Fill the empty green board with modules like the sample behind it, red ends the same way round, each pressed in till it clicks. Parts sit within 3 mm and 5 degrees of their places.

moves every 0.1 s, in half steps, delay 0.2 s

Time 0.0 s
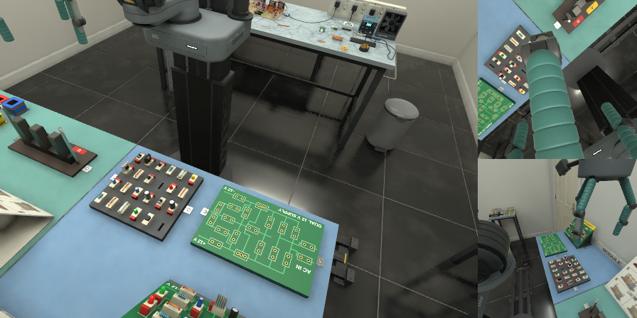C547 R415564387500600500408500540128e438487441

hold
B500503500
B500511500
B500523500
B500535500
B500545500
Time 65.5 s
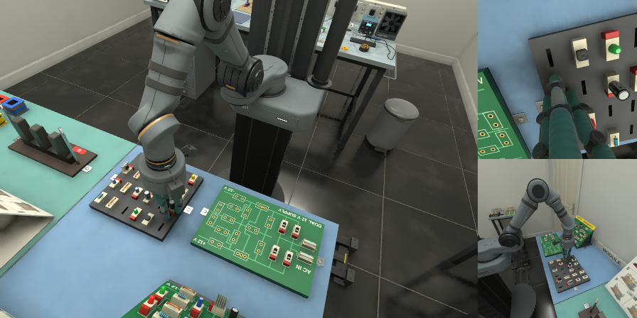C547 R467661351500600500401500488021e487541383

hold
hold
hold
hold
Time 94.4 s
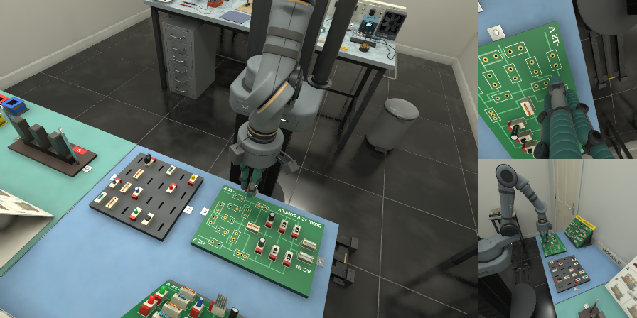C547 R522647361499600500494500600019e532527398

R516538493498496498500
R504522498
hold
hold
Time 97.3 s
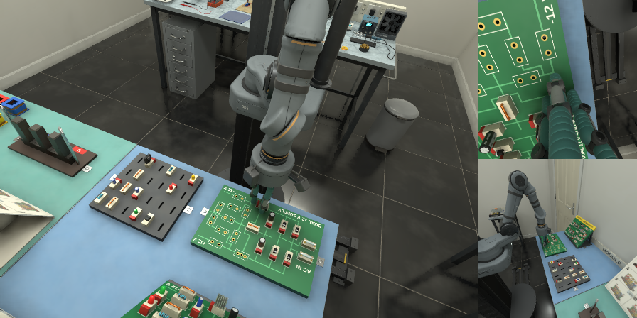C547 R529660359500600500489500599026e535532384

R476450509500496500500
R447464521502488500500
R417482532502480500500
R394494539502466500500
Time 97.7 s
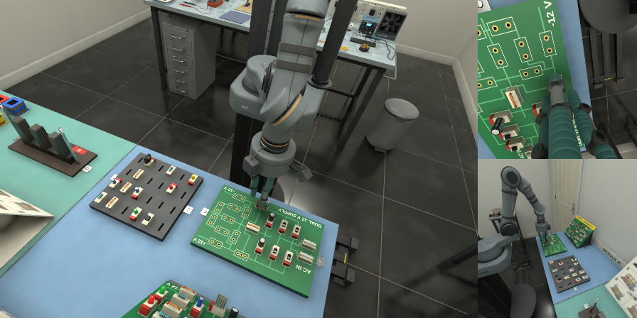C547 R527650360500600499488501599026e535528394

R384498544500450500500
R382500546500430500500
R384500544500416502500
R388500541500408502500
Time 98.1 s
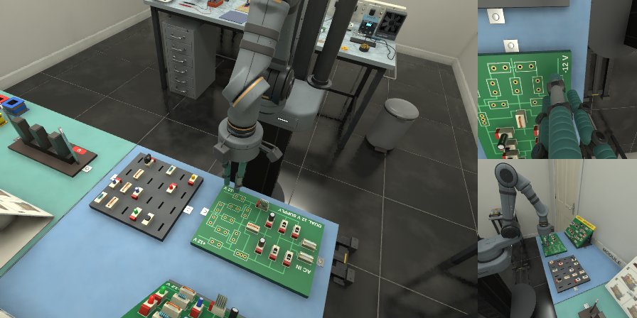C547 R506648368500600500464500593026e522527400

R392500541500404502500
R390500541500406502500
R386500543502412500500
R386500543502428500500
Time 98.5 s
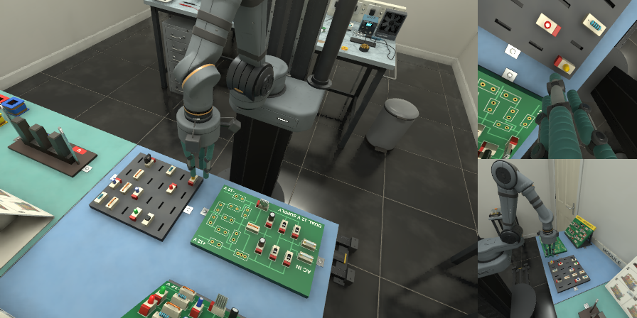C547 R482648377500600500415500552026e505527406

R392502541500444502500
R406502536498462502500
R419504530500476502500
R437510523500488502500
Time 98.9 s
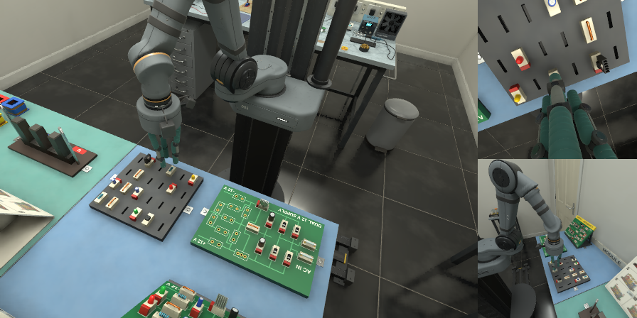C547 R458648386500600500400500501026e487529411

R455514514500492502500
R476510507
hold
hold
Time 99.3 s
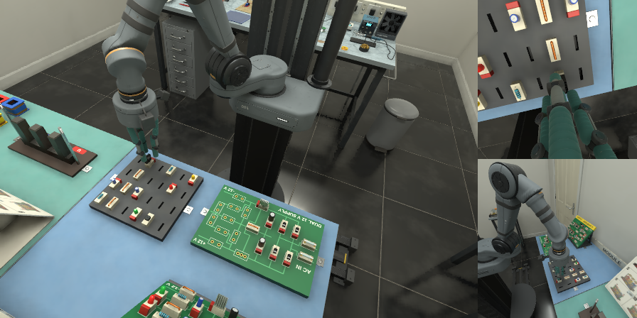C547 R444650392500600500401500488026e477531413

hold
R502516500
R502532502500502500500
R502542500
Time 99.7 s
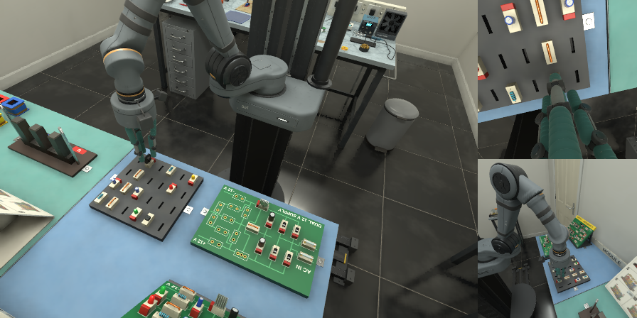C547 R444650392500600500401500488026e476532413

R500542500
R500532500
R500518500
R500508500
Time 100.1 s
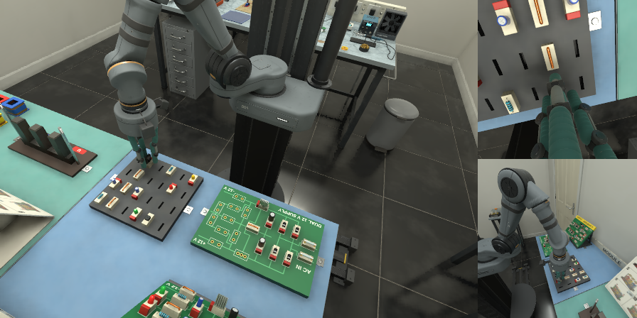C547 R444658392500600500401500488026e471535410

hold
hold
R500498500500500500474
hold
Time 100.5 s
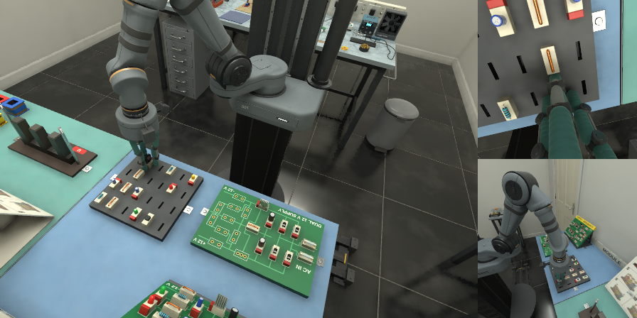C547 R444661392500600500401500488026e469536408

R500500500
hold
hold
hold
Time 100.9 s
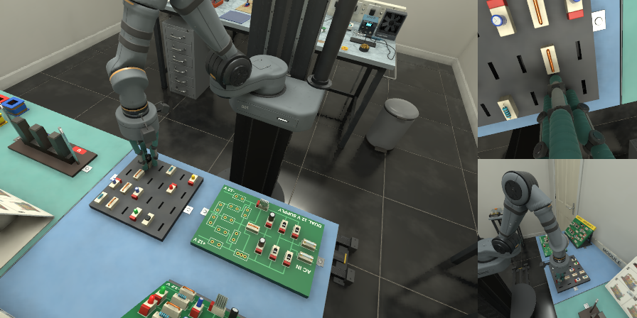C547 R444660392500600500401500488020e469536408

hold
hold
hold
hold
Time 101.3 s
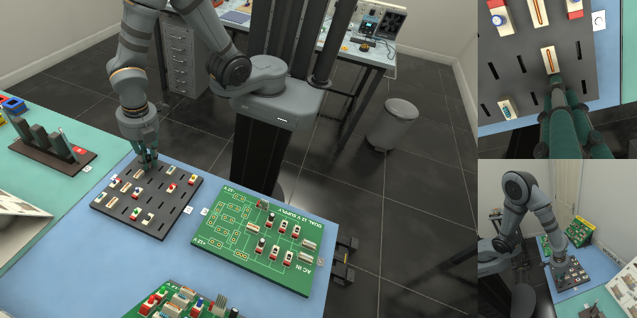C547 R444660392500600500401500488019e469536408

R500484500
R502464498
R512450489500496500500
R525448477500492500500
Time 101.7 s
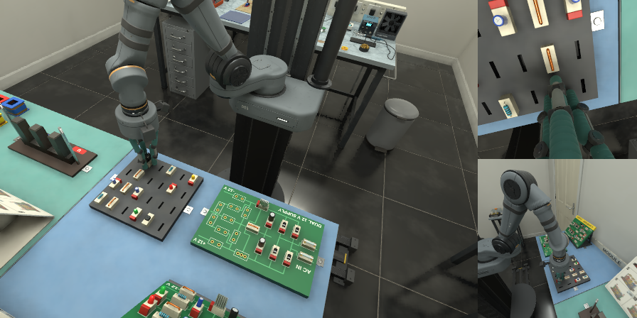C547 R444658392500600500401500488019e470535409

R548456454500486500500
R569470435502480498500
R582486422502468498500
R588498416500456500500
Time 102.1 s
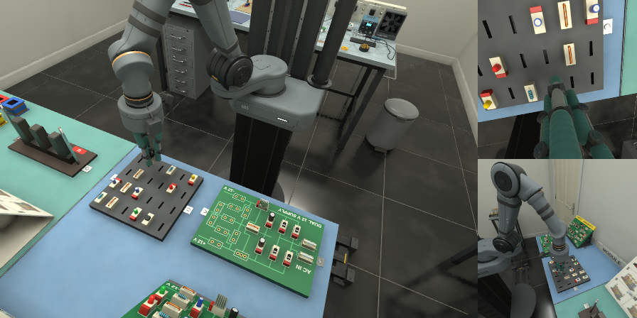C547 R451648385499600500402499481019e480531411

R590502414498440500500
R592500416498428498500
R592500414500420498500
R590500414500416498500
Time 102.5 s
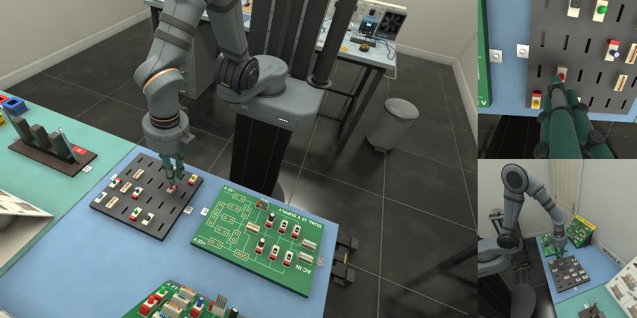C547 R470647367499600500416499446019e491530402

R590500414500416498500
R590500416498418498500
R590500416498428498500
R590502416498440498500
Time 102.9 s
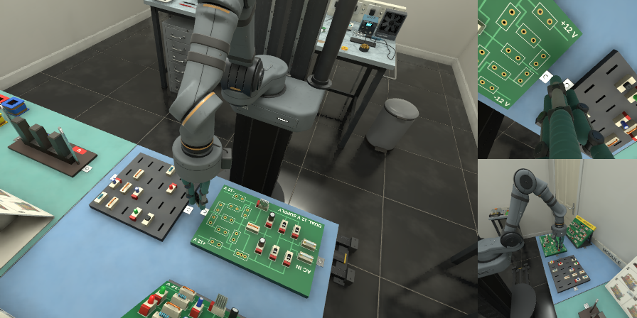C547 R489647348500600501462501407019e501533390

R584504420498456500500
R577510426498468500500
R561522439498480498500
R546532454498488498500
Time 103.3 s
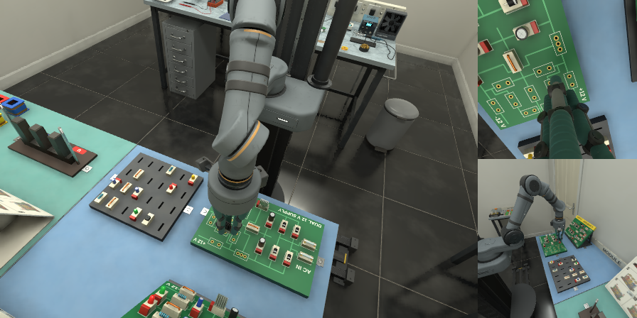C547 R508648331499600501502501400019e511537378

R527536473498494500500
R513532487498496500500
R506518494
R500506498
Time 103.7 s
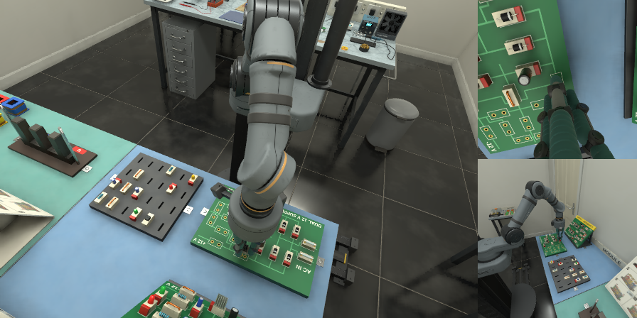C547 R517655322499600501511501401019e517544369

hold
hold
R500502502
R498506500
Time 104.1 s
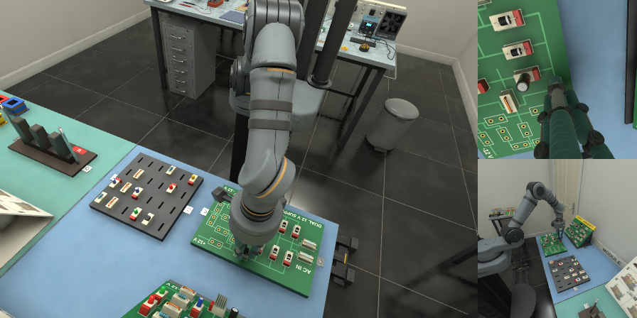C547 R517656322500600500512500401019e518545367

R498512500
R498516500
R500520500
R500522500
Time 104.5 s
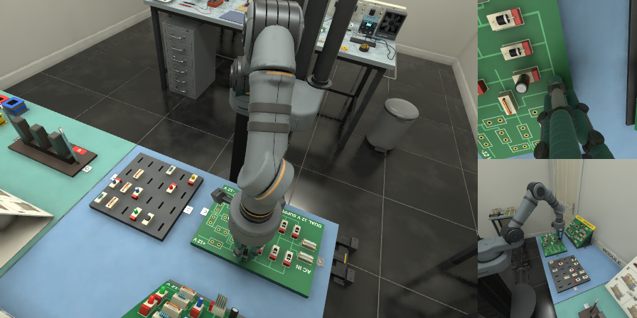C547 R517658322500600500512500401019e518546367

R500526500
R500528500
R500528500
hold
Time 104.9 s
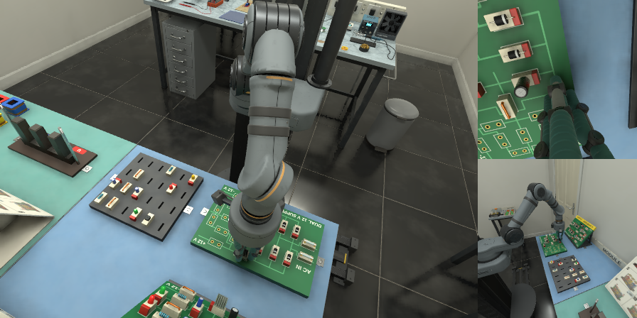C547 R517660322499600500512500401019e518547366

R500512500
R500502500
R500498500
hold
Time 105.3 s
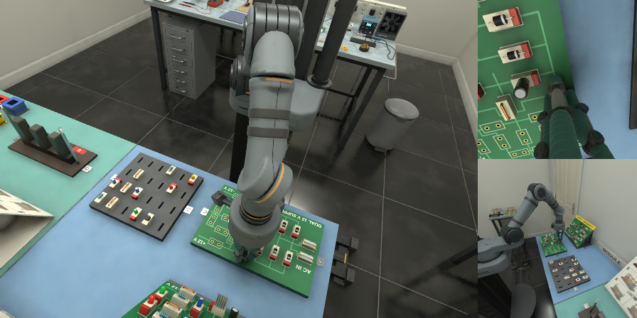C547 R517660322500600500512500401019e518547366

hold
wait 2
R500498500500500500510
R500498500500500500507
hold
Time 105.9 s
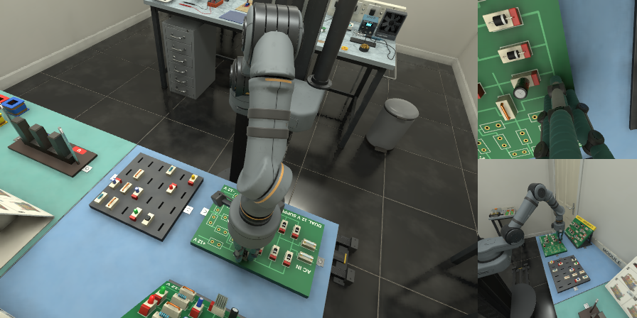C547 R517660322500600500512500401019e518547366

hold
R500490500
R500468500
R500448500
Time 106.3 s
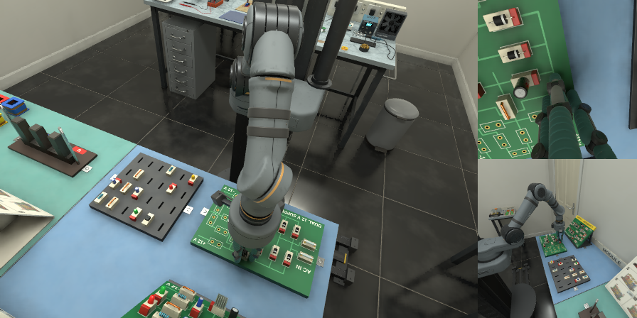C547 R517660322500600500512500401026e518547366

R498436502
R480442509500502500500
R453462524500506500500
R420482540502514500500
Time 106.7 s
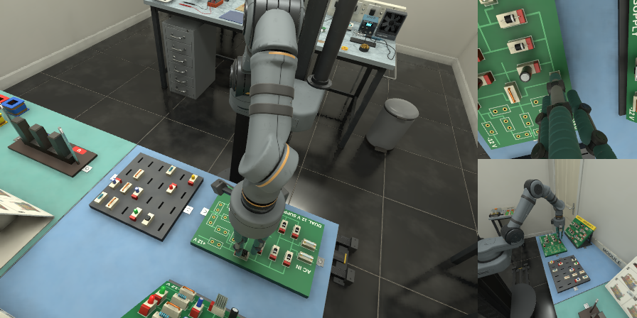C547 R516648322500600500512500401026e518542371

R396494551502526500500
R387498557500538500500
R385500560500552500500
R385500560502566500500
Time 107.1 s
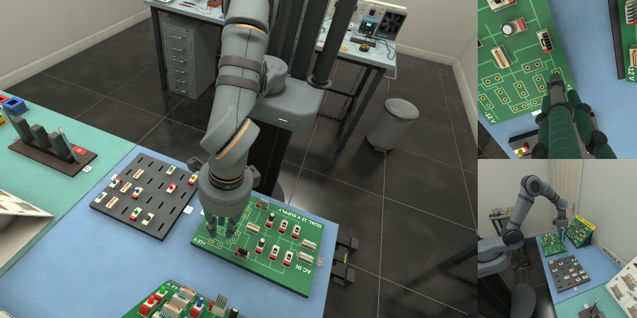C547 R498645331500600500497500400026e509538378

R385500558502580500500
R385502560500588500500
R385500560500590502500
R385500560502586502500
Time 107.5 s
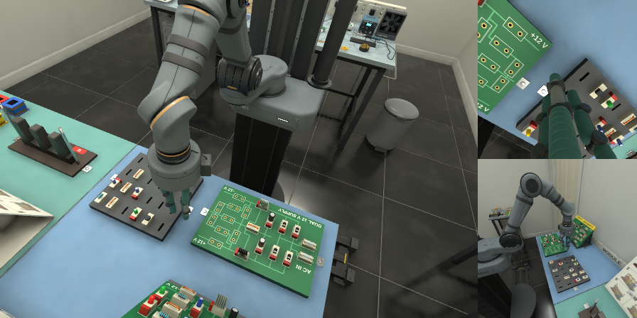C547 R474645344500600500448500415026e495536386

R385500558502580500500
R387500557500566500500
R386500555500552502500
R398504551500536502500
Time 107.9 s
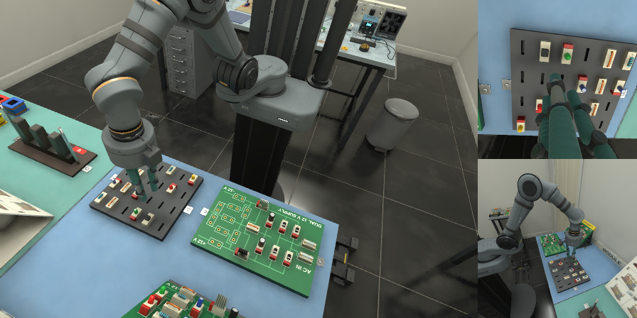C547 R449645357501600500408501461026e482537393

R414512544500524502500
R434520535500514502500
R453528524500508502500
R475524511
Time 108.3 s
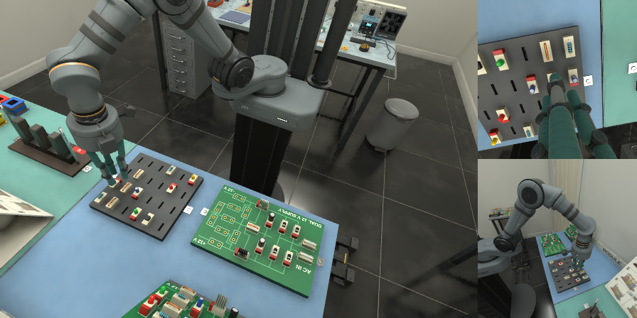C547 R429646368501600500401501486026e469541398

R490512502
hold
hold
hold
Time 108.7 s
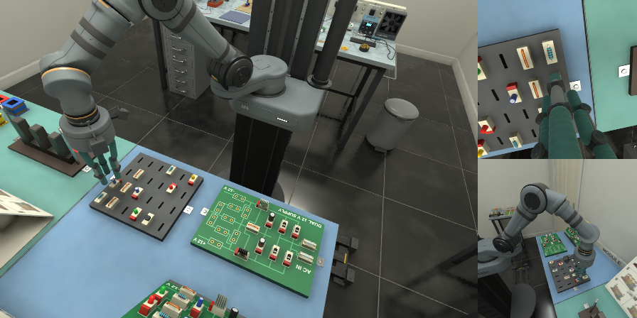C547 R424650370500600500401500488026e464544399

R500516500
R498532502500502500500
R500542502
R500542500
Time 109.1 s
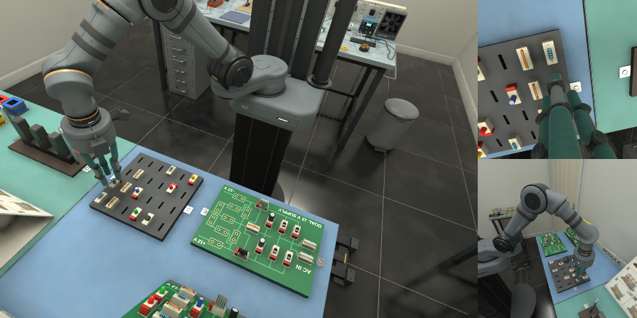C547 R424652370500600500401500488026e463544399

R500532500
R500518500
R500508500
hold
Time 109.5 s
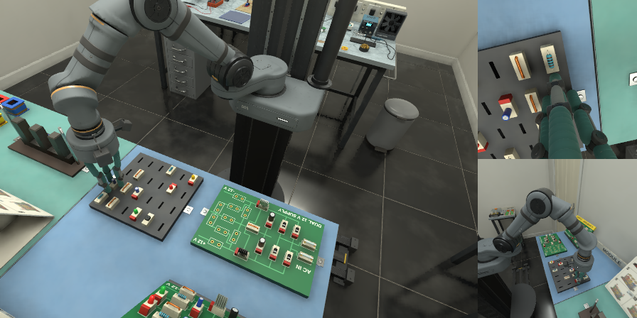C547 R424660370500600500401500488026e460548397

hold
R500500500500500500474
hold
hold
hold
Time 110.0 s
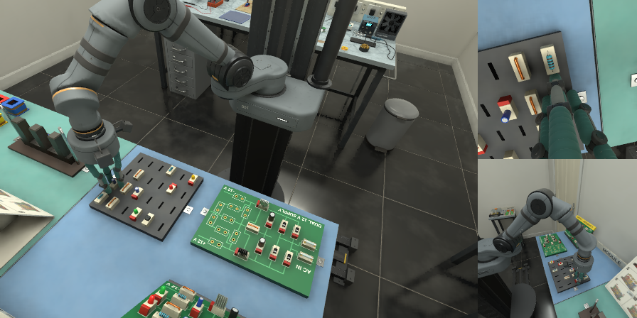C547 R424661370500600500401500489026e460548396

hold
hold
hold
hold
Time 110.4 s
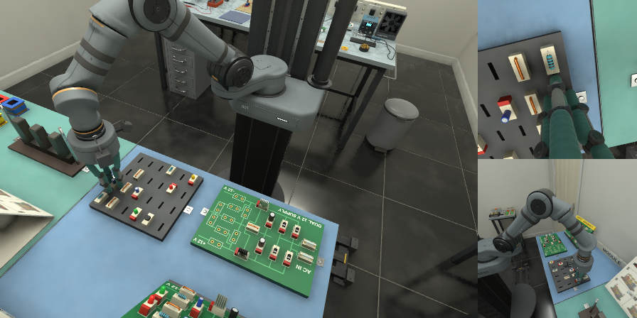C547 R424661370500600500401500489020e460548396

hold
hold
R500480500
R500460500
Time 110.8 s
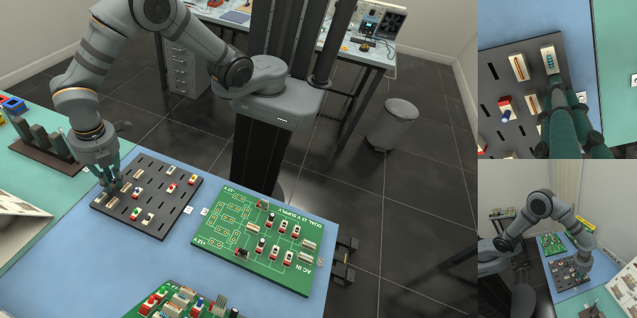C547 R424661370500600500401500489019e460548396

R508446498500502500500
R520444493500506500500
R553456481502520500500
R585472468502536498500
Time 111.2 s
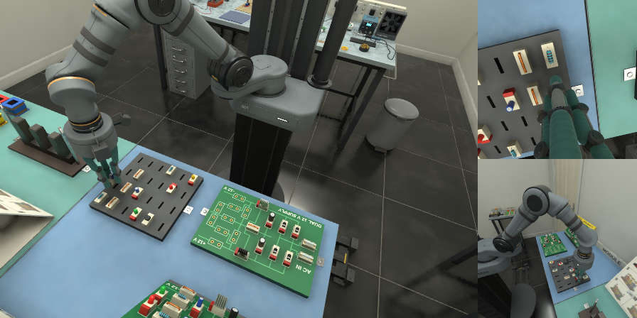C547 R424653370500600500401500489019e463545398

R604486459502560498500
R608496459500580500500
R598500463500592500500
R585500468500598498500
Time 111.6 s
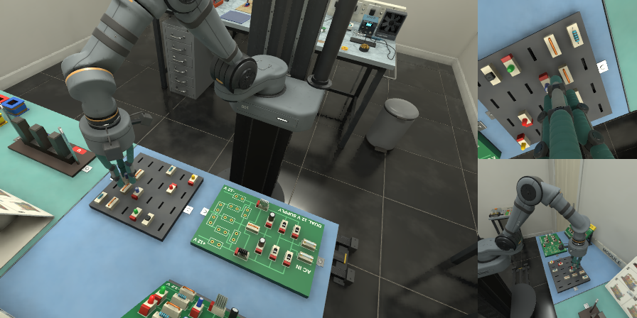C547 R440646364500600500401500516019e475538396

R573500473500600498500
R567502475500600498500
R563500477500600500500
R561500477502600500500
